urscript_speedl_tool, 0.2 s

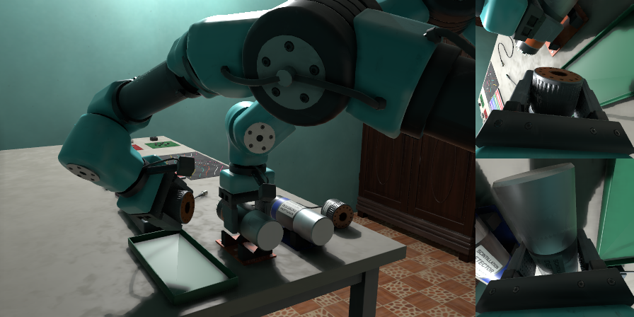R 15 298 744, -2 100 3, -88 -1 -48, 58. L -112 251 693, 55 67 51, -23 71 -67, 57. Camera 359, 0 23 97, 100 0 0

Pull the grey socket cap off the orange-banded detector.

speedl(in_tool([0.001, 0.000, 0.067, 0.01, -0.02, 0.00]), a=5) # right
rq_move(125) # right
speedl(in_tool([0.000, 0.000, 0.000, 0.00, 0.00, 0.00]), a=5) # left
rq_move(126) # left
